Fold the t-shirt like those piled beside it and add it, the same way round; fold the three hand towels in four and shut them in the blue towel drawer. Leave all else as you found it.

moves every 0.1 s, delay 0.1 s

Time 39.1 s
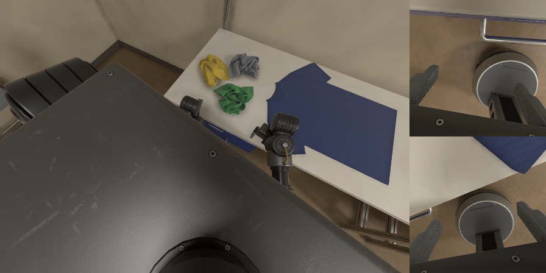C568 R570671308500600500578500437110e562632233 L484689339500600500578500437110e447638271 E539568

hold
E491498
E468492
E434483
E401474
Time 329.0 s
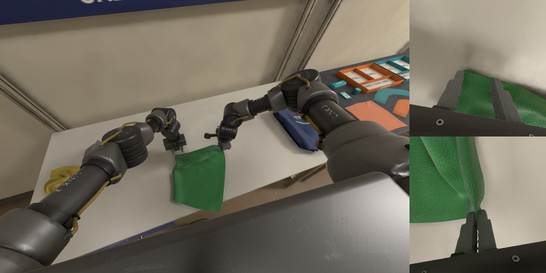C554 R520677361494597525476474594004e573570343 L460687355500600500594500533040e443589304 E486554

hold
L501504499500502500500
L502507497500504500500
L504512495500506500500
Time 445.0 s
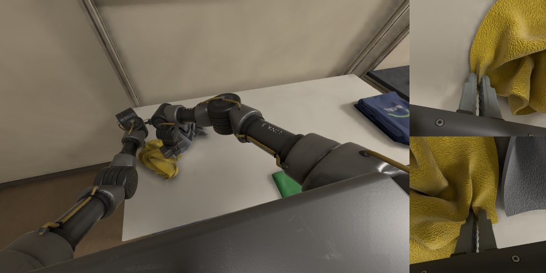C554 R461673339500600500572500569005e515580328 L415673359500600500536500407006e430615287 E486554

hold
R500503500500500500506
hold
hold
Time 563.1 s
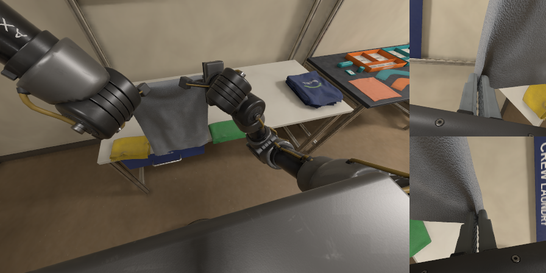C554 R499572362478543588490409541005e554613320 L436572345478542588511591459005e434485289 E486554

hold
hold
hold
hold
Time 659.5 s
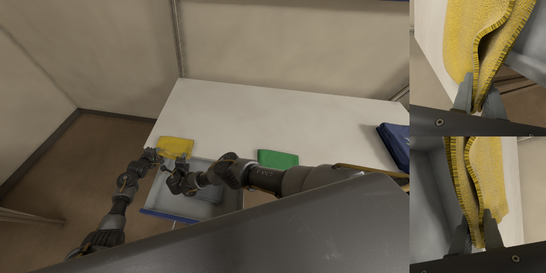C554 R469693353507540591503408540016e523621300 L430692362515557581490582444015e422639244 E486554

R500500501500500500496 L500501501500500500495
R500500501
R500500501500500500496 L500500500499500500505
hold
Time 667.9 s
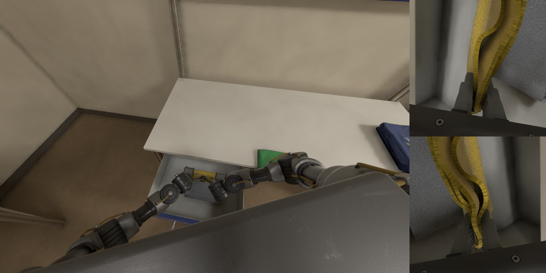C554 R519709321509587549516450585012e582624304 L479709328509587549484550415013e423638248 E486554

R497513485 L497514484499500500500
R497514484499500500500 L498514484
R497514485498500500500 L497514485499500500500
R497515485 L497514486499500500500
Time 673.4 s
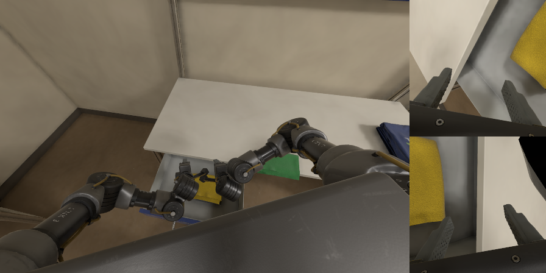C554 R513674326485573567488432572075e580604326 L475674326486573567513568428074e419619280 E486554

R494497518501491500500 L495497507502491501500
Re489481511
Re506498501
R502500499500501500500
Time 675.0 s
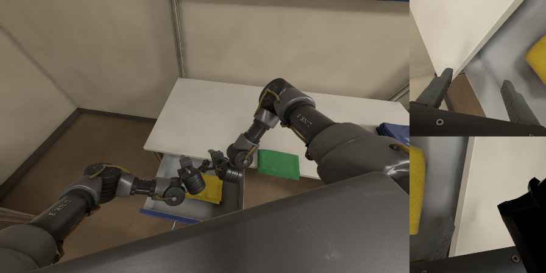C554 R508672338473571565475429566072e560577342 L473673330471570565526571435071e419613286 E486554

L500499501500499500500
L497498504502494500500e501503497
L495498507502490501500e506502499
hold
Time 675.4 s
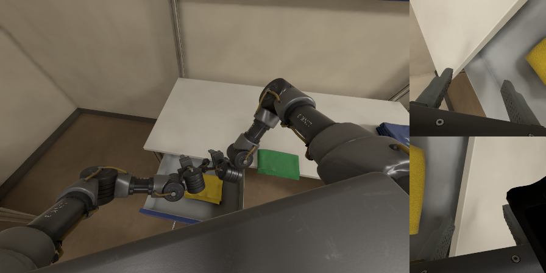C554 R508672338472571565475429566072e560577342 L472672331468569565529572437071e416614285 E486554

L499500502500497500500
hold
hold
hold
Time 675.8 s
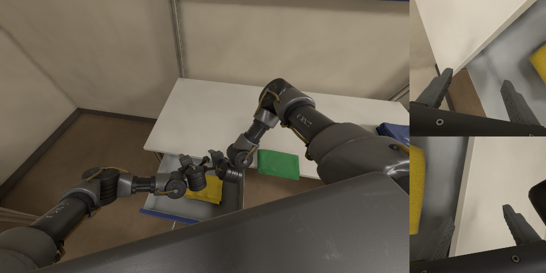C554 R508672338472571565475429566072e559577342 L472672332465569563531573439071e418615284 E486554

B500500497
B500500489
B500500478
L501499500 B500500468
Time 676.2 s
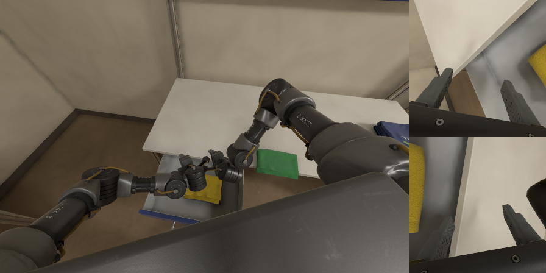C554 R508672338473571565475429566072e559577342 L472672332465569563531573439071e418615283 E486554

R502500500 B500500458
B500500448
L501500500 B500500440
R501499499 B500500434
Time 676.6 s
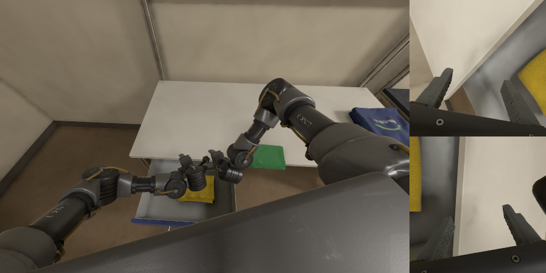C554 R509672338473571565474429566072e557577343 L472672332465569563531573439071e417615282 E486554

L501500500 B500500428
Re496499500 L501500500 B500500423
B500500419
R500500500 B500500417
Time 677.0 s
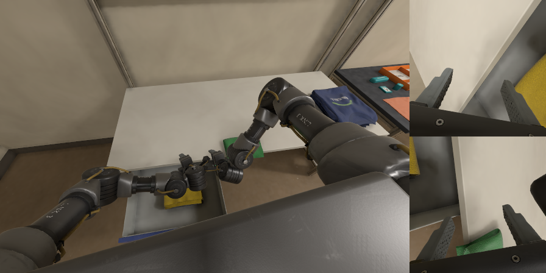C554 R509672338473571565475429566072e555576343 L472672332465569563531573439071e416615281 E486554

B500500417
B500500416
Re499500500 B500500420
B500500423
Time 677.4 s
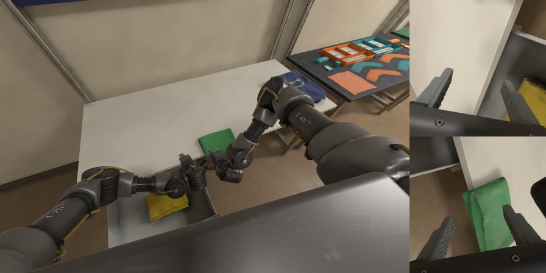C554 R509672338472571565475429566072e554576343 L472672332465569563531573439071e416615281 E486554

B500500429
B500500435
B500500441
B500500449
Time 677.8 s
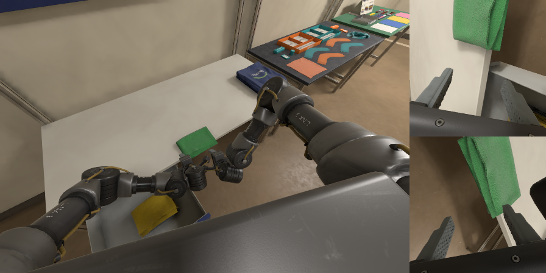C554 R509672338472571565475429566072e555576343 L472672332465569563531573439071e417615282 E486554

R499500500 B500500457
B500500468
B500500478
L498500499 B500500489
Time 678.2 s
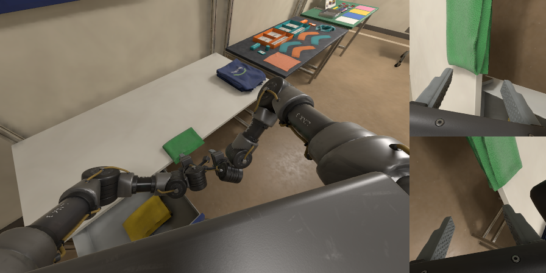C554 R508672338472571565475429566072e556576342 L472672332465569563531573439071e417615283 E486554

R498499500e507503499
Re509504499
L499499500
hold
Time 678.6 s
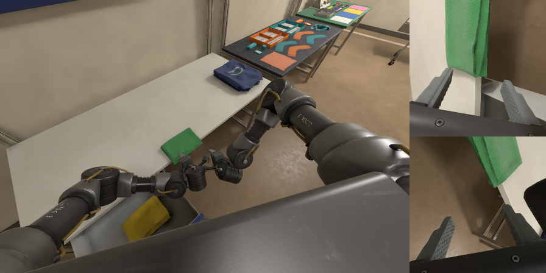C554 R508672338473571565474429566072e560577342 L472672332465569563531573439071e418615284 E486554

hold
hold
R497502500500499500495e514509497 L500500500500499500495
R497502505501498501496e529520492 L500501500501499501496
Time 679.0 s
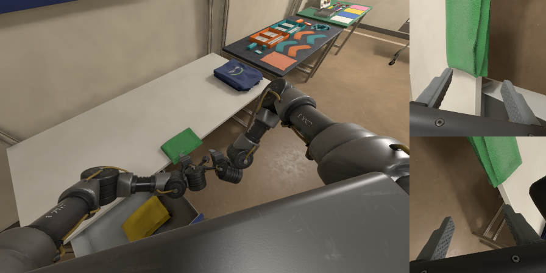C554 R508672338472571565474429566072e560577342 L471672332465569563531573439071e418615284 E486554

R498502514502496501500e536525489 L500503501502497501500
R497502523504494502503e524517491 L501505502503496502503
R492505529506491503500e514510494 L500508503504494502500
R488508532506490504500e512510494 L497509504505493503500
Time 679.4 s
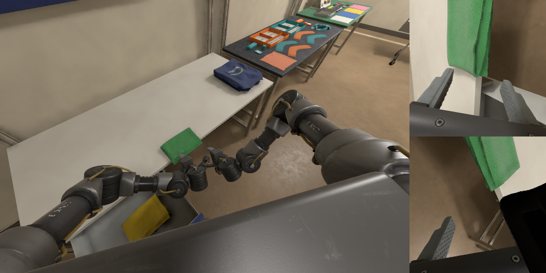C554 R506673344468569565472427562070e571585338 L471673333461566564532575442069e419615285 E486554

R486510532506489504500e514513492 L495511505505492503500
R487512531507488504504e515517489 L496512506505492503504
R488514528507488504500e513520487 L496514506505492503500
R488516526507488504500e509523486 L495516506506492503500
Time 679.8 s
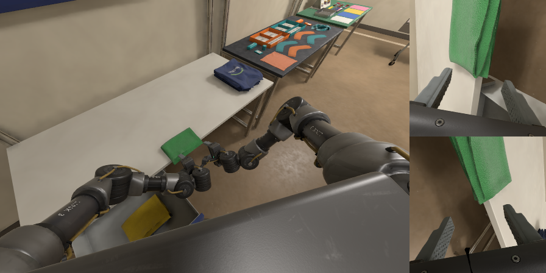C554 R502678356455561565467421551074e577590335 L470678335451560564535580451073e427615286 E486554

R486517522506488504500e504523486 L493516506506492503500
R484518520507489504500e498526485 L490517507506493503500
R483522518510493507500e492538476 L489520510506495505500
R484524517512497510503e485550465 L487523513507498506503
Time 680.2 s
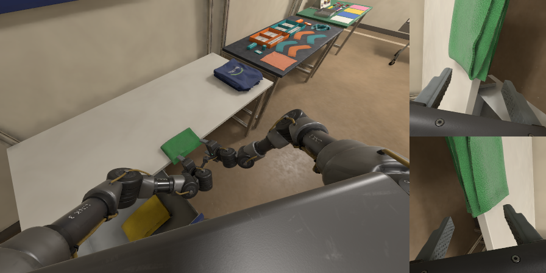C554 R496684364442553563465415539074e579598330 L467684338442553563536585461073e434617284 E486554

R486523515513499512500e478553459 L485521516507500507500
R487519515513500511500 L483518518507501506500
R486514515509500508500 L482513519
R484509517 L482509519
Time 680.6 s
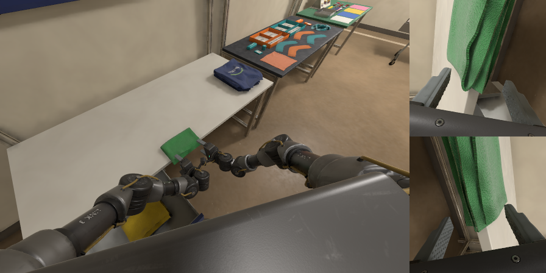C554 R490693371435533568477406524077e571617317 L461692344438541566528591470076e442621280 E486554

R484505517 L484505517500500500500
R486503514 L487503514
R491501510 L492501510
R495500507 L494500506
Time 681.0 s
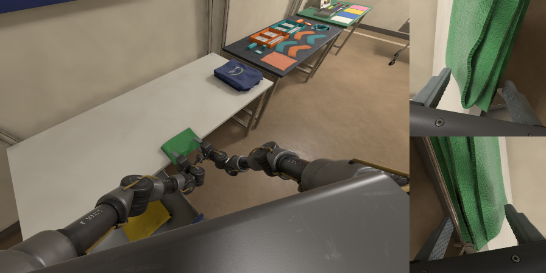C554 R485695376434530569479405522077e561622311 L455694350437541567528591470076e444621279 E486554

hold
hold
hold
R500500500
L500500500
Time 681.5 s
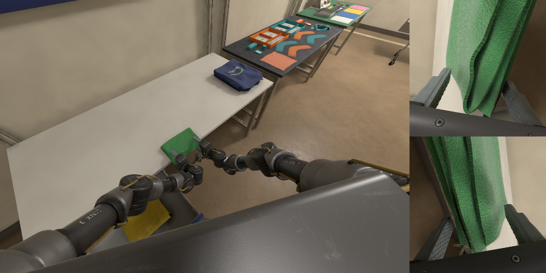C554 R483695378435531569479405522077e558622311 L454694351438541567528591470076e443621279 E486554

R498500502 L498500502
R495499505 L495501505
R492499508 L493501508
R491499509 L492501509
R493498508500501500497 L493499507500500500497
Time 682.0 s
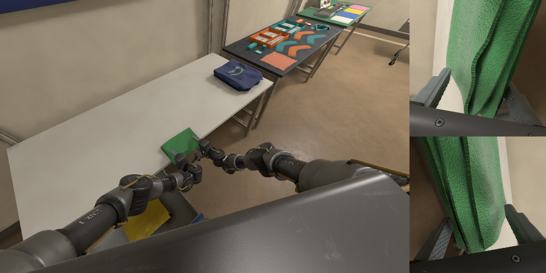C554 R482695379434531569479405522077e556622311 L452695353438541567528591470076e443621279 E486554

R496496504 L496498504
R500496500 L499497500
R504497496500500500496 L503497496500500500496
R506499493 L506498494
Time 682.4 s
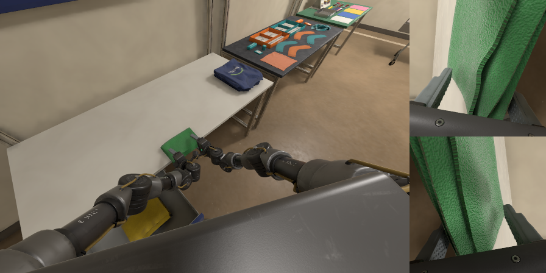C554 R480693381435531570479405522074e554622311 L451694355438541567528591470073e442620280 E486554

R507499492500499500496 L508498492500500500495
R507500492 L508499492
R507499492500500500494 L509498491500500500495
R506500494 L506500494
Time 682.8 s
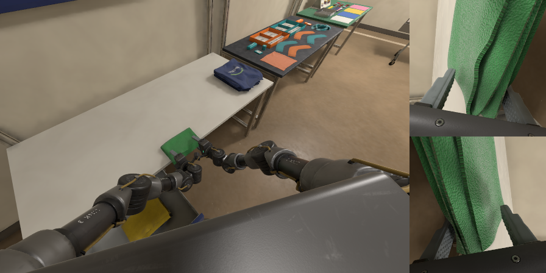C554 R482693379435531569479405522066e559621312 L453694352438541567528591470065e442621280 E486554

R503500497500500500496 L503501496500500500496
R500500499 L501502499
R500501499500500500496 L500502499500500500495
L501502499
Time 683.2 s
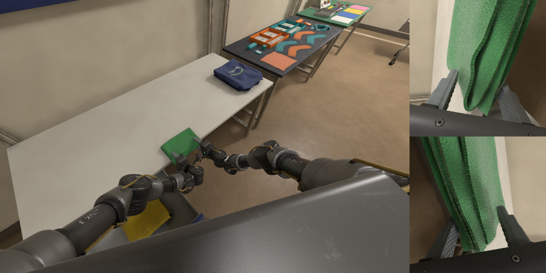C554 R484693377435531569479405522056e561621313 L455694351438541567528591470056e442621279 E486554

R501501499500500500495 L501502499500500500495
L501502499
R500501499500500500496 L500503499500500500495
L501502498
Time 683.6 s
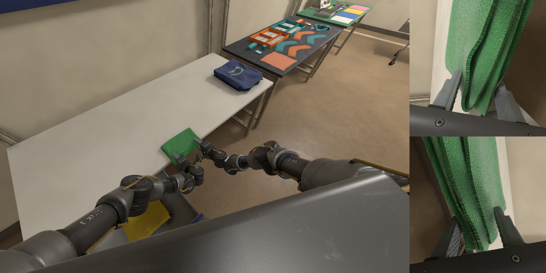C554 R484694377435531569479405522047e561621312 L455695351438541567528591470046e444621279 E486554

R500500499500500500495 L501502498500500500496
R501500499
R501501499500500500495 L501500499500500500495
L501498499
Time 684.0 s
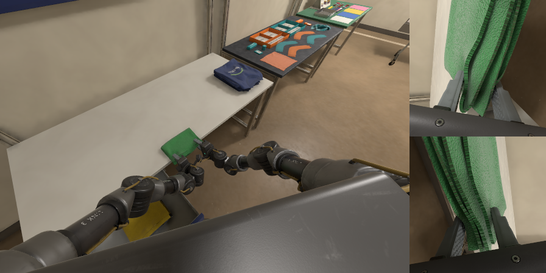C554 R484694377435531569479405522038e561621312 L455695350438540567528591471038e444622279 E486554

R501501500500500500495 L501499499499500500495
R501501500 L501499499
R501501499500500500495 L501499499499500500495
L501498499
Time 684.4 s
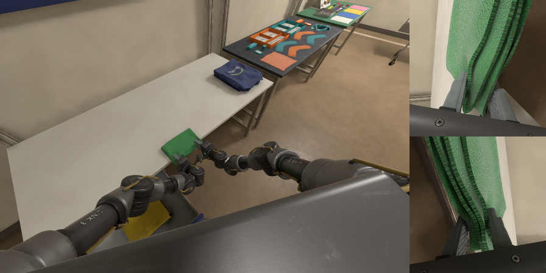C554 R485694377435530569479405522029e561622312 L455694350437540567527592471030e444621279 E486554

R501500499499500499495 L501498499500500500495
R501499500 L500498499
R501499500499500499495 L500498499500500499495
R501498499 L500498499
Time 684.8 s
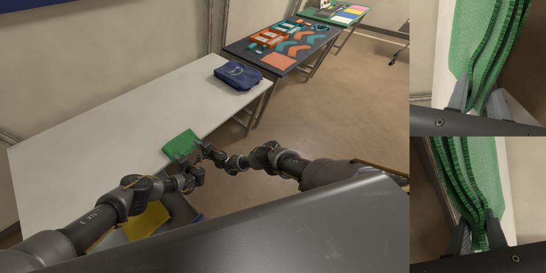C554 R485693376435531569479405522022e562621313 L456693350437540567527592471024e443621280 E486554

R501498499500500500495 L501498499500500500495
L501498499
R501500500500500500495
hold
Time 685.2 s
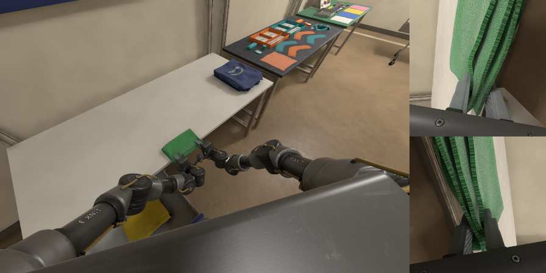C554 R485693376435531569479405522017e563620313 L456693349438540567528592471021e442621280 E486554

R500500500500500499495 L500500500500500500495
hold
hold
R500500500 L500499500
R500499500
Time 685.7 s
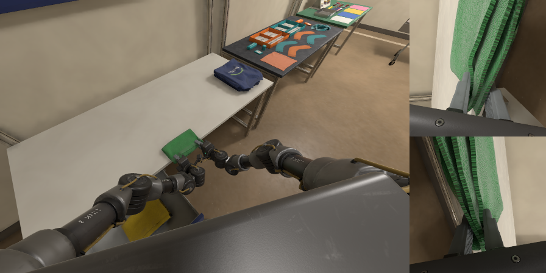C554 R485692376435531569479405522016e563620313 L456692349438540567527592471020e442620280 E486554

hold
L500500500500500500505
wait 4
R500499500499500500500 L500498500499500499500
R500499501498500499500 L500497500498500498500
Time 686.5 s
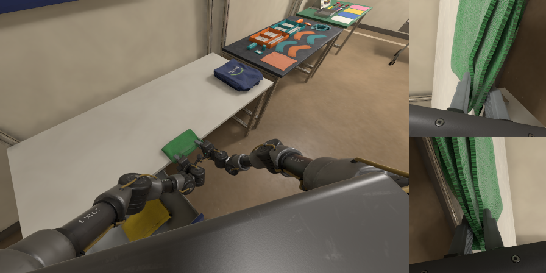C554 R485692376435531569479405522016e563620314 L456692349437540567527592471019e442620280 E486554

R500497501497500497500 L499494500497500498500
R499496501496500496500e506486515 L499492500496500497500
R500493501495500495500 L499487500495500496500
R499491501493500494500 L500484500494500494500
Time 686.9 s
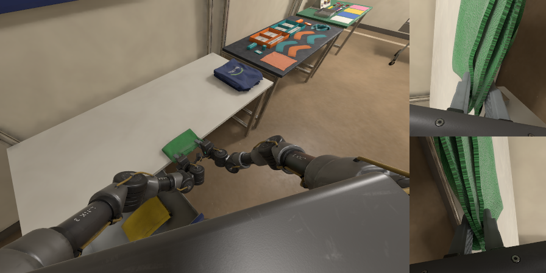C554 R485691376436535568476406526016e565617317 L456690349439544565530590467019e437619282 E486554

R500488500493500493500 L500482500494500494505
R500486500492500492500 L500481499494500494500
R501485499492500492500 L501479498494500494505
R501483499492500493500 L502477497493501494505
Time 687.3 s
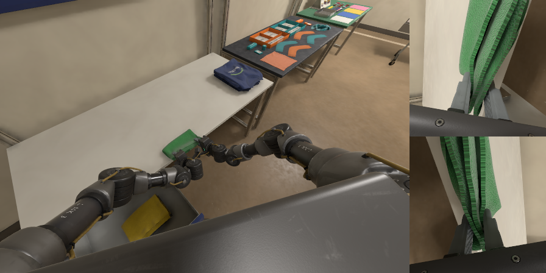C554 R485687376440546565468411534016e570608324 L456683349443555561537584460018e428617284 E486554

R502482499492500493500 L504473495493502494500
R502479499492501493500 L506472493493502494505
R504474497492502492500e509470517 L507475492494502494500
R506470495492503492500e510468516 L507479491494502495500
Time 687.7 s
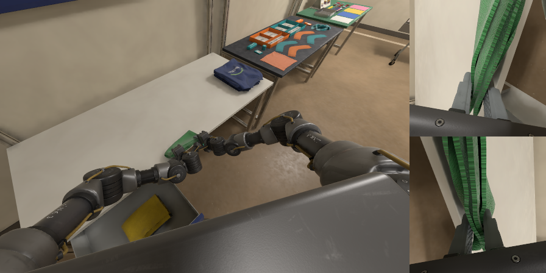C554 R485680375444558559461419543016e574599331 L458674347449565557543576451017e420616284 E486554

R508471493492503493505e510470514 L506486492494504496500
R509476491493503493500 L505491494495506497500
R509484491494505495500 L504495495497508498505
R508490491495507496500 L503497495499509499500
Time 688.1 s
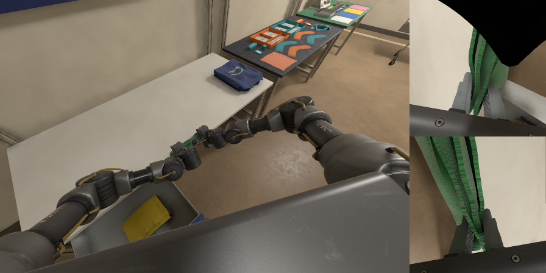C554 R488670373453569555455427552015e578588336 L461667345456572554545569443016e416617281 E486554

R508496490496509498500 L502498494499509499500
R507497488498509499505 L501498493498509500500
R507498487498510499500 L501498493498509499500
R506497485498510499500 L501498492498509499500
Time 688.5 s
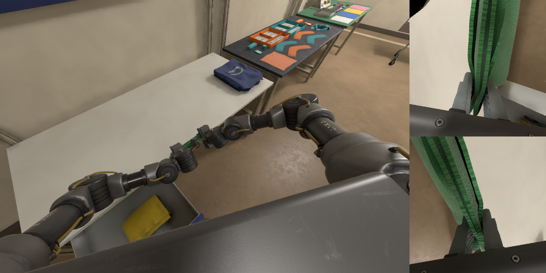C554 R491667369461573556459432561014e579587336 L462666342464574557538567437016e412618278 E486554

R505498483498511499500 L500498492498509499500
R504498482498511499505 L499499491498510500500
R503499480498510499500e490514494 L498499492499510500505
R502499478498510499505e489518493 L498499491498509499505
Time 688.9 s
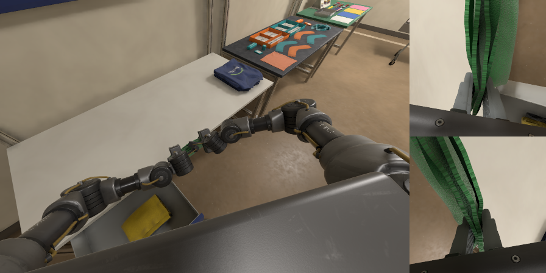C554 R493666362470575559467434568013e578590335 L462666339472576559531565430014e407620275 E486554

R502499476498510499500e486525487 L497499491498509499500
R502499475497511499500e484535481 L497499490498509499505
R501499475498510499500e480543473 L496498490499509499500
R499499475498509499500e474558457 L496499490498508499500
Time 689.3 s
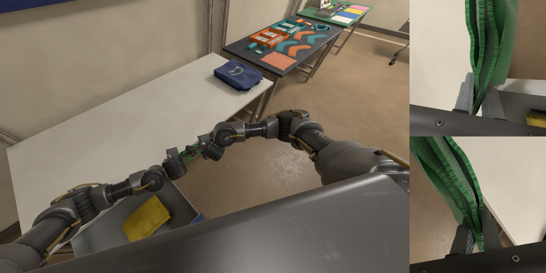C554 R494665353478577560476436573013e574599330 L461665336480578560522563426012e402621269 E486554

R494498476499507500500e474572435 L495500492498508500500
R499500479499508499500e478576417 L496500493499507500500
R505503481499508498500e483560420 L496500493499506500500
R507502478499509498500e485541433 L497499492499506499500
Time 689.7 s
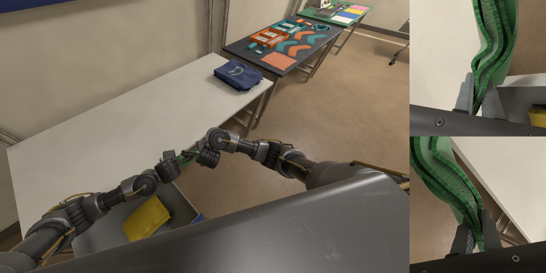C554 R493664345484579560483438577013e565624309 L459665332487579560515561422012e398624262 E486554

R503500474499509499500e487527447 L496500491498507499500
R501501471499509499500e490519457 L493500491499508499500
R501501474499508499500e496512471 L493501491499507500500
R500500479499507499500e500507483 L494500493499506500500
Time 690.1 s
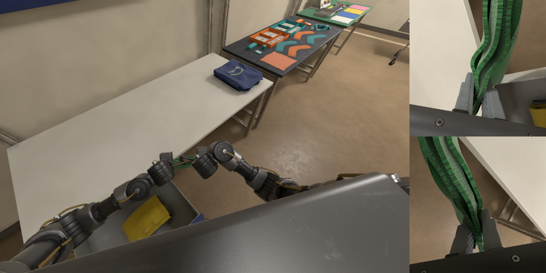C554 R495665335493580559491440580013e560637286 L457665329494580559508559420012e397629252 E486554

R500500486e502503491 L497499497
R501500492499502500500e502501496 L499500498500502500500
L499499500
hold
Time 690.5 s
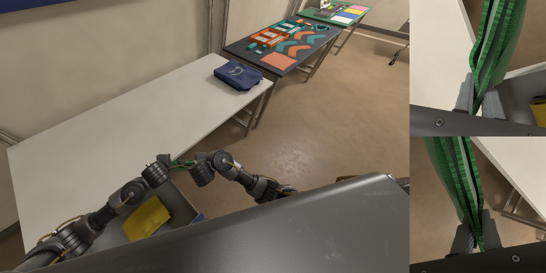C554 R495665329497581559495441581013e560638281 L456665327497581559504559419012e398632246 E486554

R499500500
hold
R500500500500501501500
B500500503
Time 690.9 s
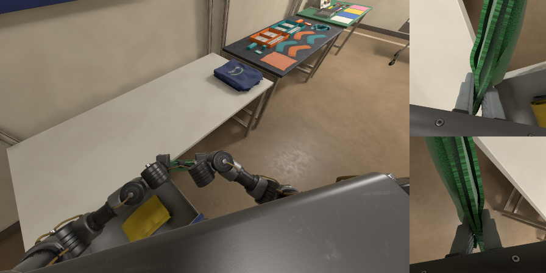C554 R495665329497581559496441581013e561638281 L456665327497581559504559419012e398631246 E486554

B500500511
B500500524
B500500537
L498500499 B500500548
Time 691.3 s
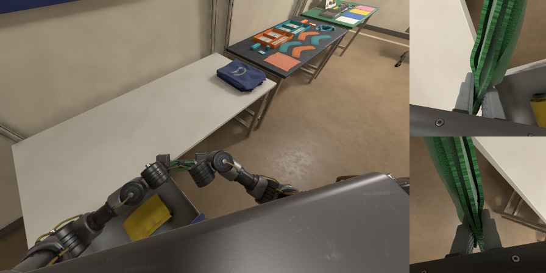C554 R495665329497581559497441581013e560638281 L455665327497581559504559419012e397631245 E486554

R498499499 B500500558
B500500567
B500500574
R500500499500499499500 L499500499 B500500577
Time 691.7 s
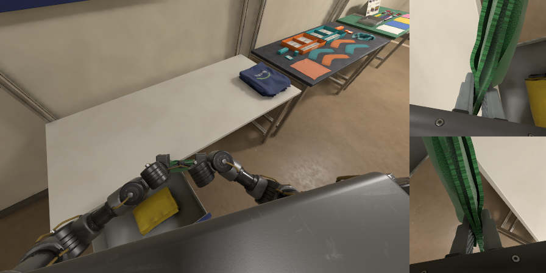C554 R495665329497581559497441581013e560638281 L455665327497581559504559419012e398631245 E486554

B500500579
B500500580
B500500577
R500500500 B500500573
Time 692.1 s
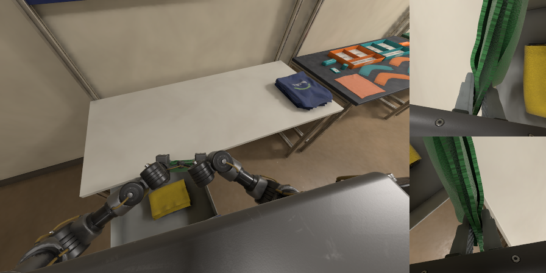C554 R495665329497581559496441581013e561638281 L455665327497581559503559419012e398631245 E486554

B500500566
B500500559
B500500549
R501500500 L501500500 B500500537
